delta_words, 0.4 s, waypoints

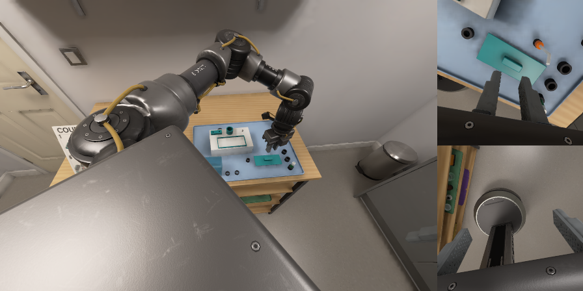R 409 343 -12, 0 100 0, 62 0 -78, 110. L 236 575 404, -1 100 0, 93 1 36, 25. Base. Head 52 54. Camera 685, 0 81 59, 100 0 0

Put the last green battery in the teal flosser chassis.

R right 0 tipaway 0 L right 108 down 21 near 43 cw 1 tipright 1 B500500500 E499500
